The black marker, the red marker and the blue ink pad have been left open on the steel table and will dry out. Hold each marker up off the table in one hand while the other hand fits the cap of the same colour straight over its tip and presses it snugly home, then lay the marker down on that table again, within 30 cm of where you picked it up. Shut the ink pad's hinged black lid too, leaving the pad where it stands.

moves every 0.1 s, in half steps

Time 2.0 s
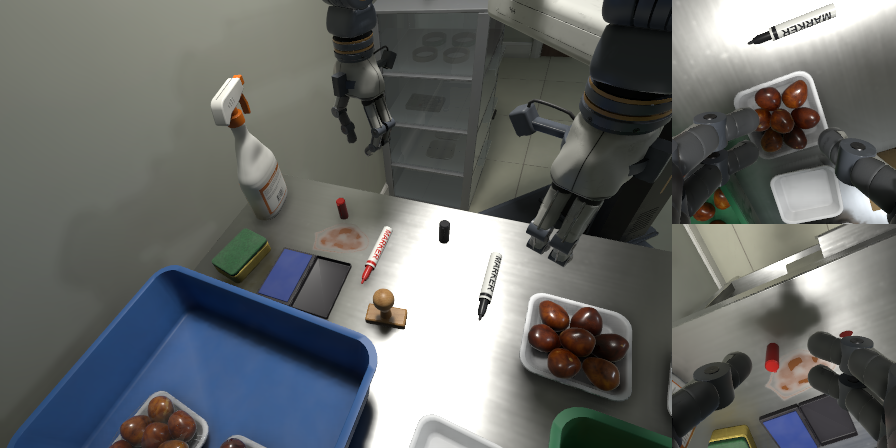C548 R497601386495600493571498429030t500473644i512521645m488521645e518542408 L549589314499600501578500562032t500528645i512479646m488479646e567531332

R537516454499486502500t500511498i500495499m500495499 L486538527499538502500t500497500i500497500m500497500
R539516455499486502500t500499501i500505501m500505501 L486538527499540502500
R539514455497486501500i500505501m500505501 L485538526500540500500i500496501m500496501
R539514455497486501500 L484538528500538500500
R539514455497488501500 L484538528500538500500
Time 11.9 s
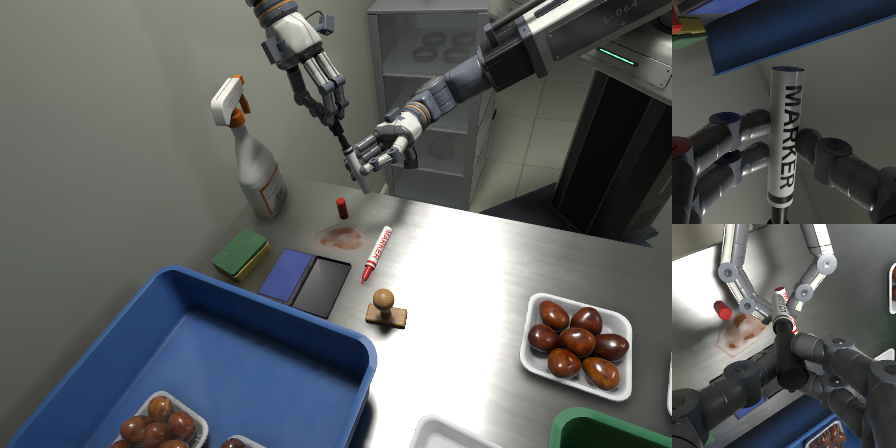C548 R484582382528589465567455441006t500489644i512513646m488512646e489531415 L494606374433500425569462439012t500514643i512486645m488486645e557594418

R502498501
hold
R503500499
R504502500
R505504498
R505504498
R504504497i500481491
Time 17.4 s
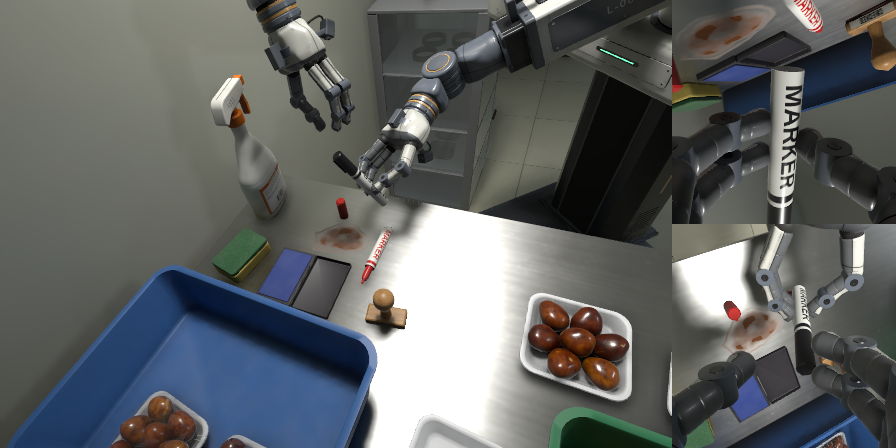C548 R484584381525592471572462442034t500474645i512525647m488525647e490531412 L498612368438536430560464429012t500514643i512486645m488486645e559581411

R503526499504494509500 L515514476530502473500
R504530497504494509500 L517514475530500473500
R504532497504494509500 L517514475530500473500
R504534497504496509500 L522514475529500474500
R502534496504496509500 L526516475531500475500
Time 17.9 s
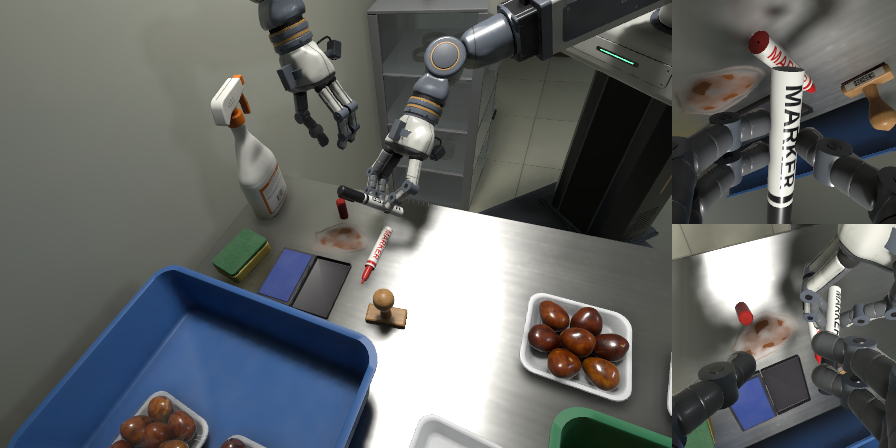C548 R484593381519595476578470444034t500474645i512525647m488525647e494537409 L503617362450566444552471420012t500514643i512486645m488486645e557571399

R502534496503494511500 L532516476532500473500
R500536496505492512500 L537516476530502473500
R500534496505494512500 L543516477530502473500
R498532495507494513500 L549516480530502473500
R498532495507494513500 L552516482529500474500
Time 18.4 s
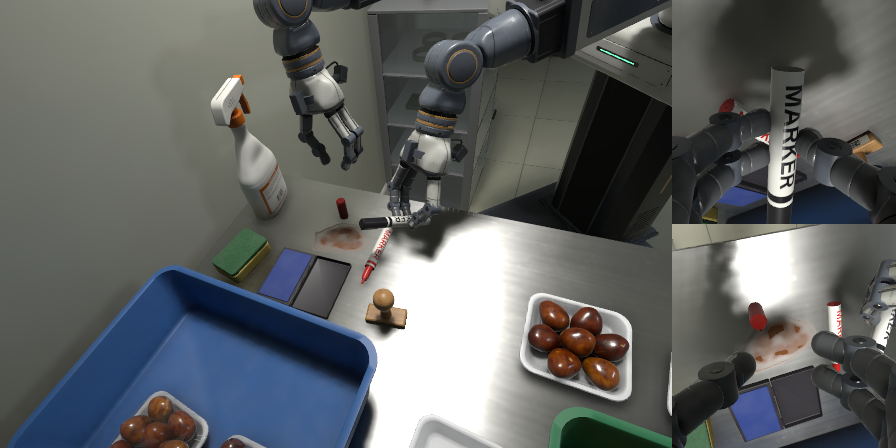C548 R483602380511598481583481448034t500474645i512525647m488525647e498544405 L513623356468588465546482413012t500514643i512486645m488486645e556565385

R496530494507492513500 L554516483529500474500
R496530494507492513500 L553518484530502473500
R496528495507492513500 L549518487530502473500
R498528495509492514500 L541520490530502473500
R498528495508492515500 L530522493527500473500
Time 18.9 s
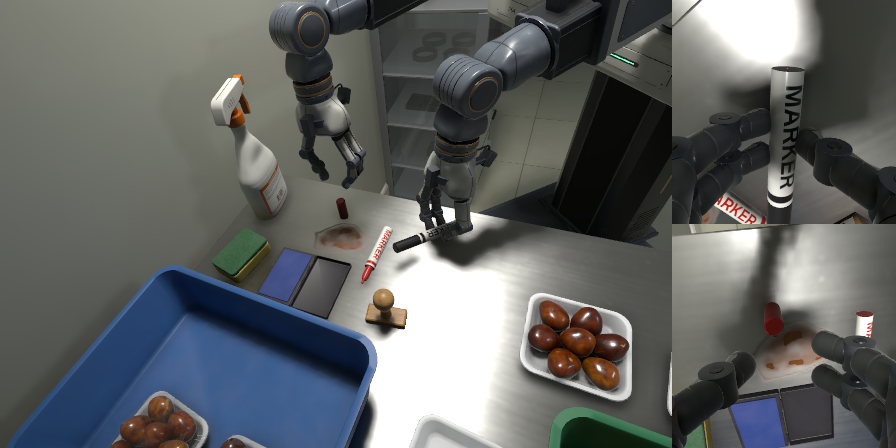C548 R482611378501599488588493453034t500474645i512525647m488525647e501550400 L526629353490599490542495409012t500514643i512486645m488486645e555564370

R499520497505494512500 L518522496519500481500
R500508500 L509522500510500489500
L504516502
L502508501t500484493i500514495m500514495
Lt500492497i500506498m500506498
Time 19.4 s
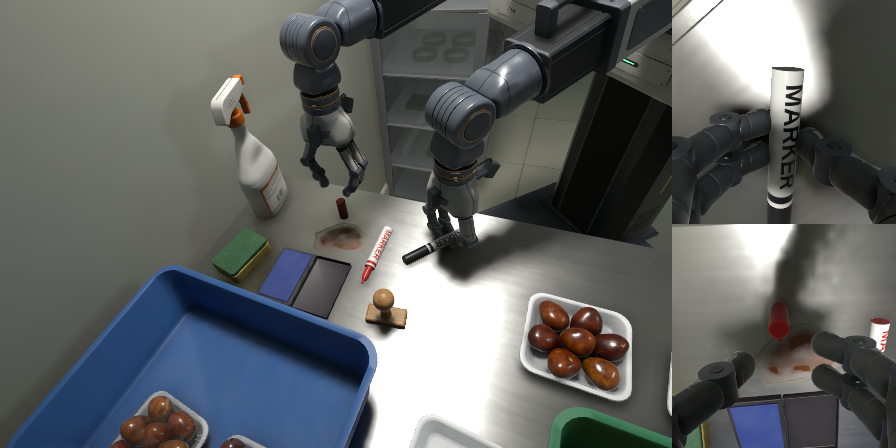C548 R481614377496600491589499455034t500474645i512525647m488525647e503553399 L529634353499600500542500409012t500514643i512486645m488486645e551568365

Lt500501500i500499500m500499500
Lt500502500i500498500m500498500
Lt500502500i500498500m500498500
hold
hold
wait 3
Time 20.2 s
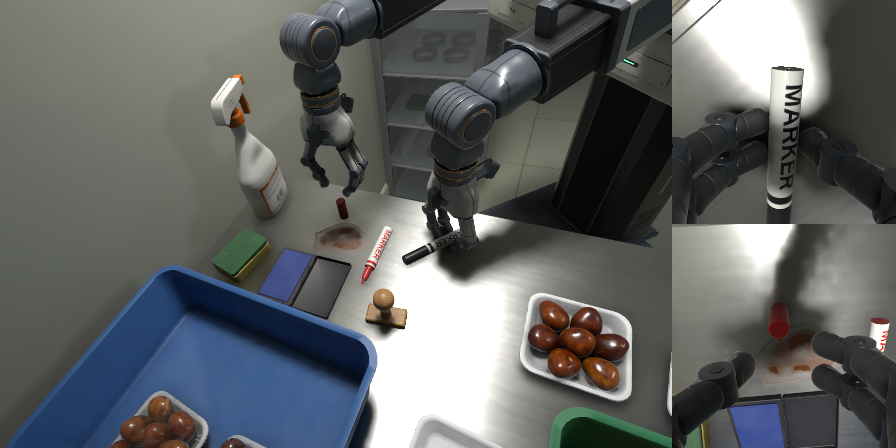C548 R481614377497600491589499455034t500474645i512525647m488525647e503553399 L529634353499600499542500409017t500517643i512483646m488483646e551568365

L501498503
hold
hold
L499492502t500501500i500499500m500499500
L499484502t500507501i500492500m500493500
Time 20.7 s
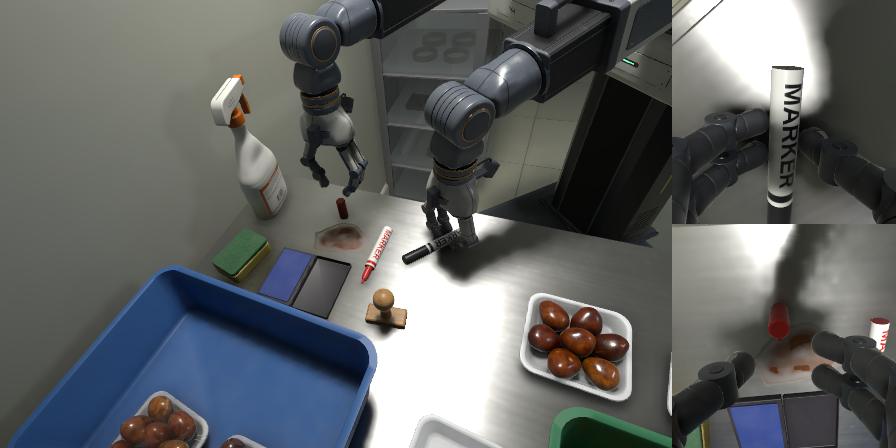C548 R481614377497600491589499455034t500474645i512525647m488525647e503553399 L528633353499600499542500409018t500518643i512483646m488482646e551568365

L502466501t500508502i500491501m500492501
L500454500500498500500t500507502i500493501
L479458498500484500500t500504501
R501498503 L454470492500470500500t500503500m500498500
L437474488500464500500t500502500i500499500
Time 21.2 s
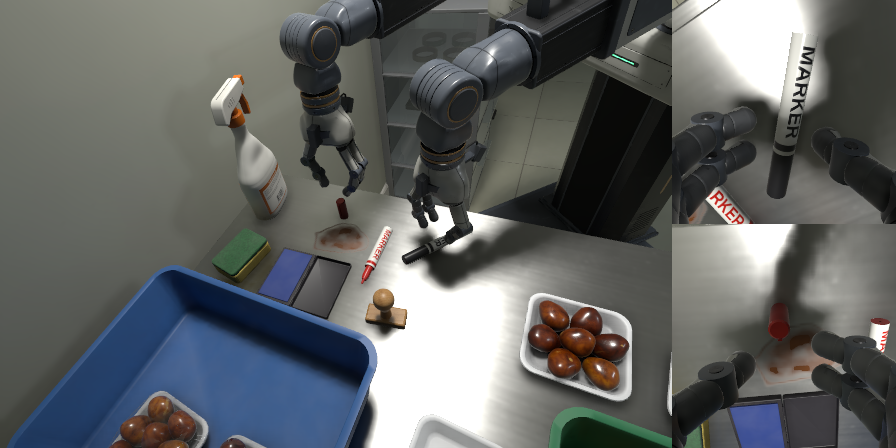C548 R481614377496600491589499455034t500474645i512525647m488525647e503553399 L522625352499600499554500416034t500526645i512475647m488475646e547561364

R502496501 L433470486502462501500m500499500
R502492501 L429466490502462501500
R502488501 L428466497500462500500
R501488503 L431472507500462500500
R501490503 L438480515500462500500
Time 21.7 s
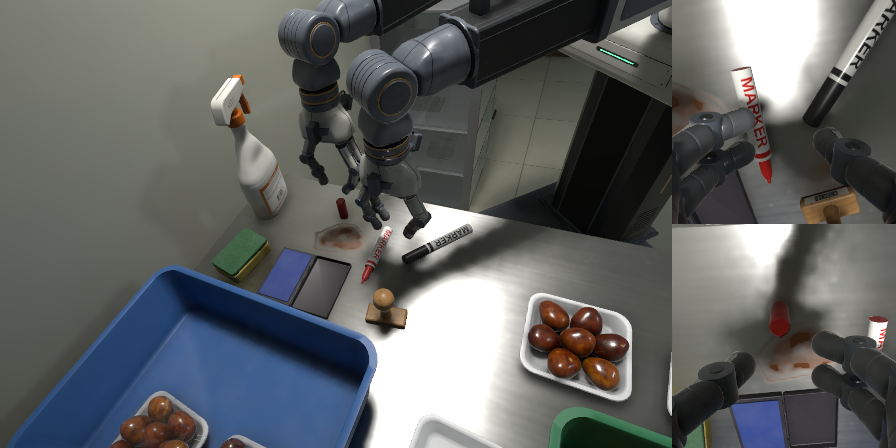C548 R481612377496600491589499455034t500474645i512525647m488525647e503552399 L504617351500600500579500439035t500527645i512474647m488474646e529556361

R501498503 L451496520500462500500
R501508503 L468508519500464500500
L485510512499478502500
R502502501 L495502506499492502500
hold
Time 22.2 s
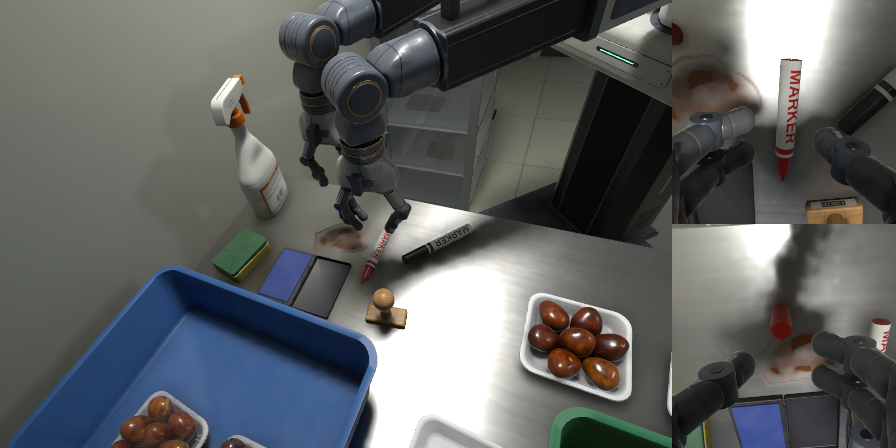C548 R481614378497600491589499455034t500474645i512525647m488525647e503553399 L497619354500600499590500456035t500527645i512474647m488474646e521557364

hold
R501516503 L504516500
R500534504 L505536498502500501500
R497544505 L505546496
R497544505 L504544497
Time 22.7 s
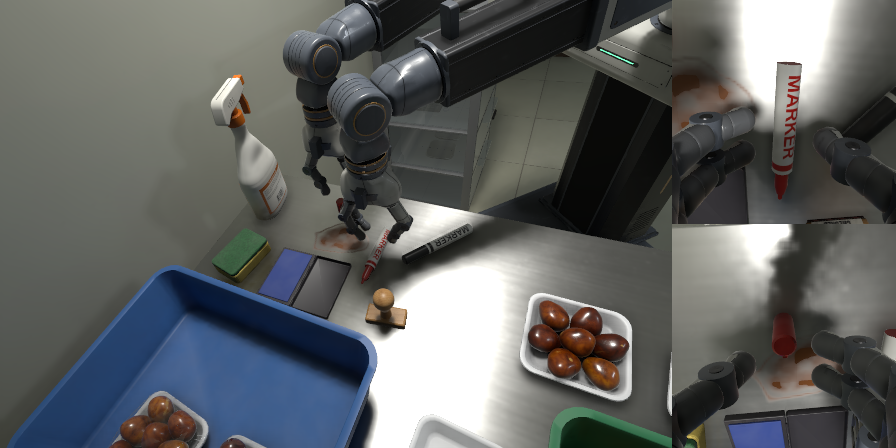C548 R481621378497600491589499455034t500474645i512525647m488525647e503558399 L498626353499600500590501456035t500527645i512474647m488474646e522562363

R498538504 L503538499
R501530503t500504500i500496500m500496500 L504532500t500496500i500504500m500504500
R501522503t500503499i500496499m500497499 L503522499i500505500m500505500
R502516501t500511497i500491497m500491498 L502516501t500498500i500501500m500501500
R502508501t500502500i500498500m500498500 Lt500491497i500507498m500507498
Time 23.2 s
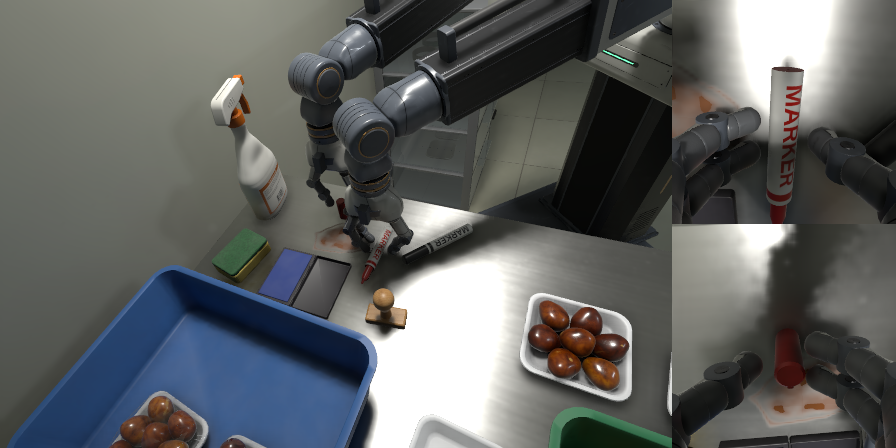C548 R480628378497600491589499455022t500480644i512519645m488520646e502565400 L498634353499600500590501456029t500524645i512477646m488477646e522569362

Rt500509497i500493498m500493498 L501500503t500496499i500503499m500503499
Rt500497502i500502501m500502501 Lt500490497i500508498m500508498
Rt500501502i500497501m500497501 L502498501t500487496i500511497m500511497
Rt500500502i500498501 Lt500481492i500516495m500515495
Rt500503501m500496501 Lt500483492i500515495m500515495
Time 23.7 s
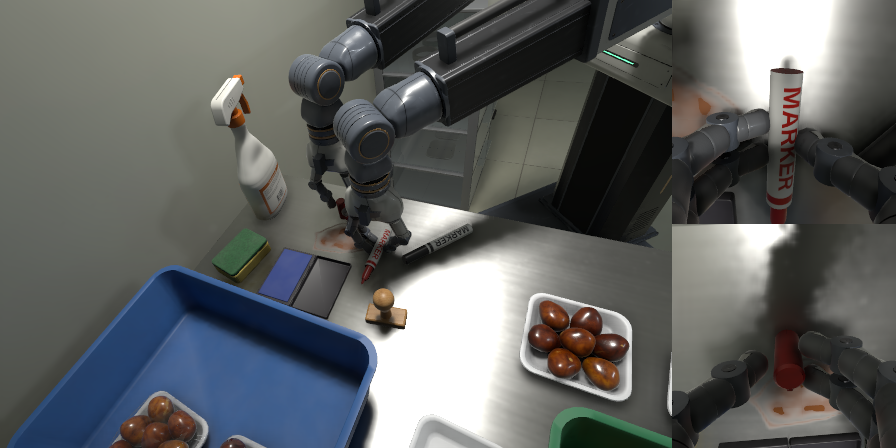C548 R480629378497600491589499455017t500482645i512516646m488517647e502565400 L498634353499600500590501456012t500514643i512485645m488485645e522569362

Rt500505500i500495500m500495500 Lt500483492i500515495m500515495
Rt500505500i500496500m500495500 Lt500482492
Rt500505500i500496500m500494500
Rt500501500i500499500m500499500 Li500515494m500515494
Rt500510496i500493497m500493497
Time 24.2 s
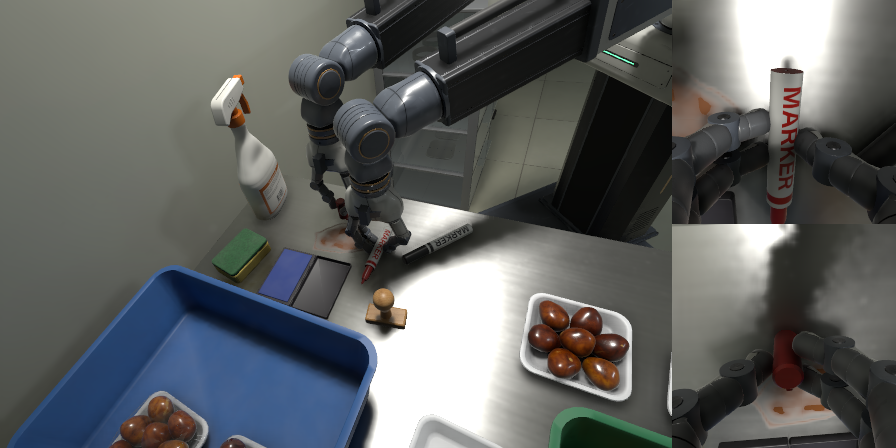C548 R480628378497600491589499455010t500485646i512513647m488513647e502565400 L498634353499600500590501456012t500514643i512485645m488485645e522569362

Rt500518491i500487494m500487494
Rt500521489i500484493m500484493
Rm500485493
Rt500521489i500482492m500482492
Rt500521489
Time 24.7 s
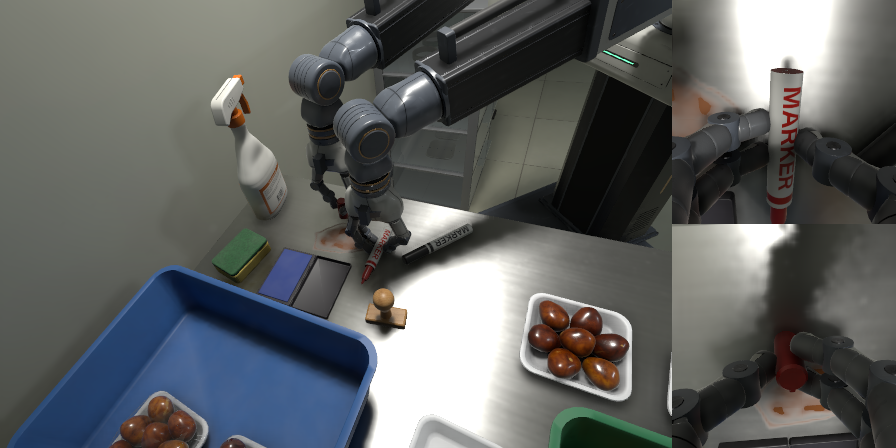C548 R480629378497600491589499455006t500489644i512512646m488511646e502565400 L498634353499600500590501456012t500514643i512485645m488485645e522569362

hold
hold
R501482503499506497500 L503490504487504507500
R500468504496510494500 L504484506475510514500
R500460509494512490500 L503478511469514520500
R499458511494512490500 L503478511469514520500
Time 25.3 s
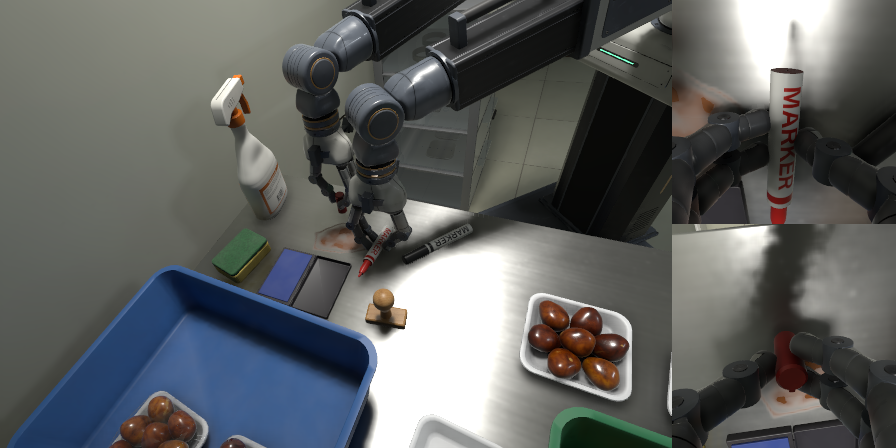C548 R480624379500599489587495450006t500489644i512512646m488511646e501561401 L498632353491599487587502451012t500514643i512485645m488485645e527568370

R497456510496510491500 L502476514469512520500
R499454511496510491500 L503476515468512519500
R498450513496510491500 L502476519468514519500
R500450513495510493500 L502476521469514520500
R501448512495510493500 L502474523470512518500
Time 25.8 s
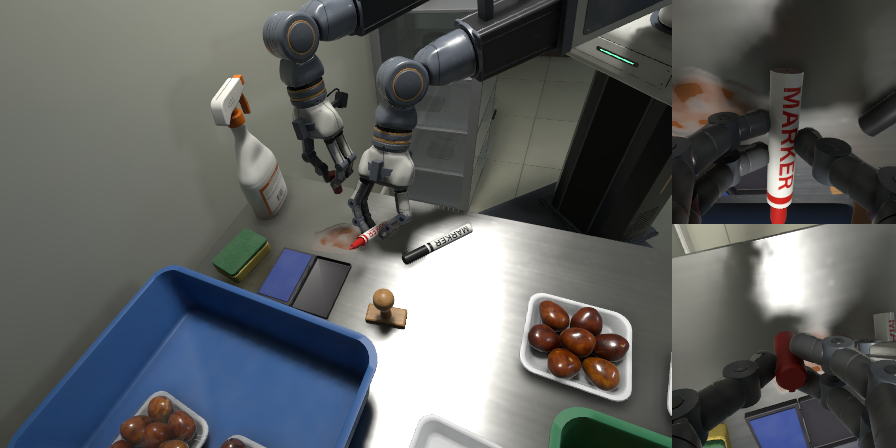C548 R480612382506599484581486443006t500489644i512512646m488511646e497552406 L498626357471588463580501440012t500514643i512485645m488485645e539568385

R503446511496510491500 L502474523469512518500
R502442510496508491500 L499472524468514519500
R503442508495508493500 L500474527469514520500
R506440505496508494500 L500474527469514520500
R507440504496508494500 L499472529469514520500
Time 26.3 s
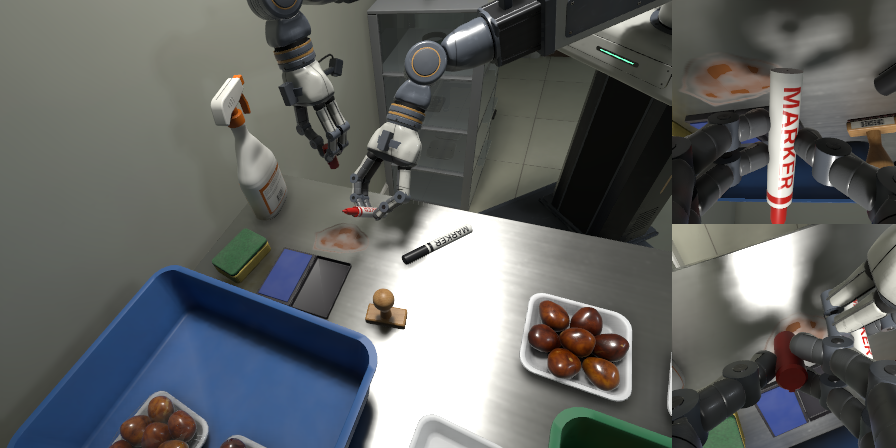C548 R480598384511597479575478437006t500489644i512512646m488511646e495541410 L497619363452569446573496431012t500514643i512485645m488485645e550571399

R508440502496508494500 L499474529469512518500
R509442500496508494500 L499474529469512518500
R511444497496506494500 L497476528468514519500
R512446495498506495500 L498474526469514520500
R513450493498506495500 L496476525469514520500
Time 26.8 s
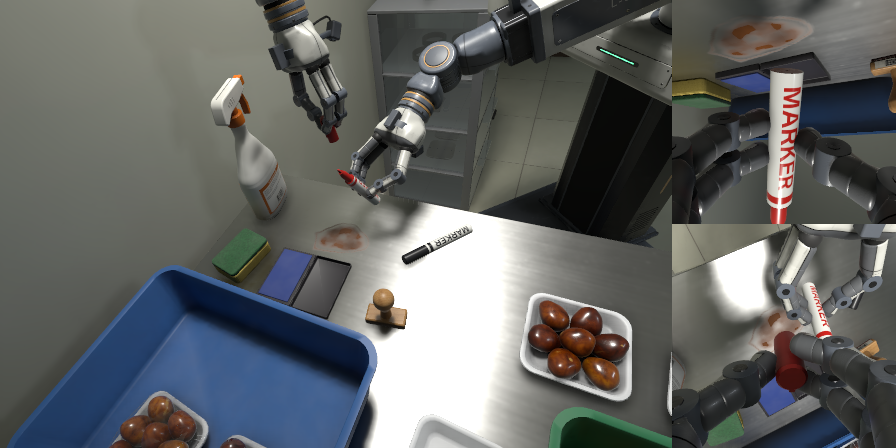C548 R482584383515596476569473433006t500489644i512512646m488511646e495529411 L495612370436544437565488425012t500514643i512485645m488485645e558578409

R513456493498506495500 L497478523469514518500
R513464493498504495500 L496482521469514518500
R513470493498504495500 L498482517468512519500
R510482494498504495500 L498484513468512519500
R507490495497504496500 L500488509470514518500
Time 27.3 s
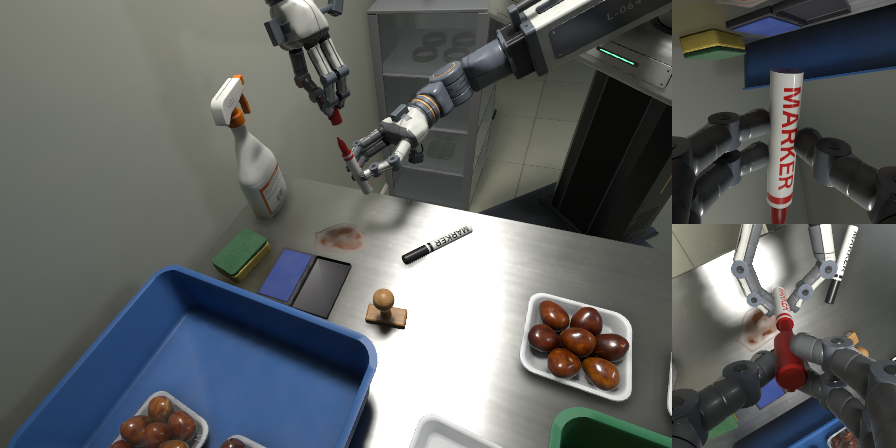C548 R485576381518595474565468431006t500489644i512512646m488511646e495523410 L494608375424514437559476423012t500514643i512485645m488485645e563588412

L500492504481510511500
hold
Ri500482492m500482491 L502496501497500501500
hold
hold
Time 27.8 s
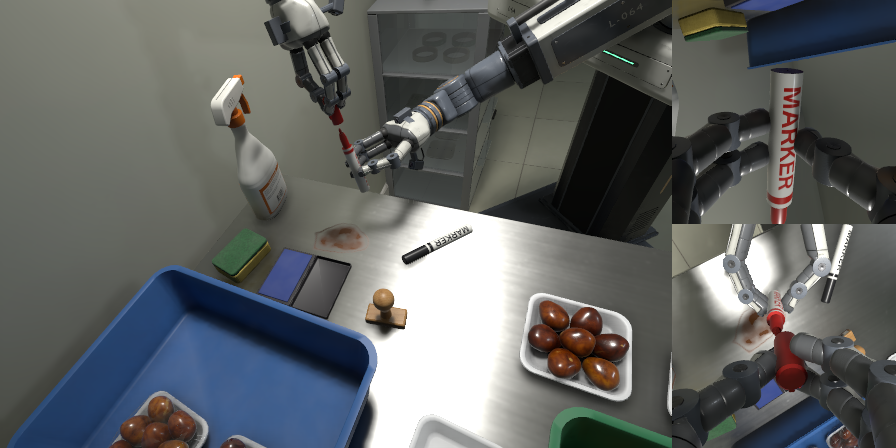C548 R485576381519594473564467430006t500489644i512512646m488511646e495523410 L494607375421505439557473423012t500514643i512485645m488485645e564591412

R498502504
R496508507499500497500
R497512505
R502512501
R505512498
